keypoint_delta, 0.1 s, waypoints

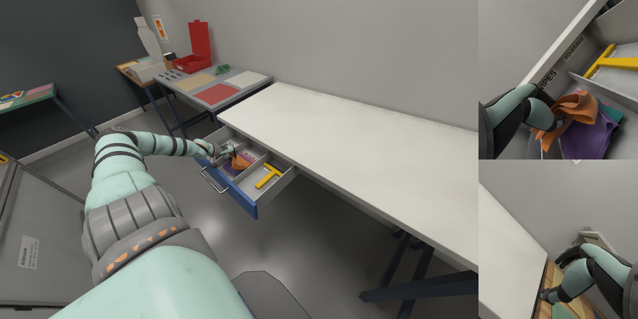R 499 370 49, 40 85 35, 64 -53 56, 52, tips 13 7 104, 17 71 105, 4 71 105. L -106 574 557, 19 97 14, -79 24 -57, 0, tips 12 -33 104, 14 -45 105, 4 -46 104. Base. Head 50 40. Camera 1324, -10 72 69, 99 13 0

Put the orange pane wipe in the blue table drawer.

R501500499496503498502498503t500500500i500499500m500500500 L499500500507499502499501497t503484494i502514494m500504498 B500500500 E499500
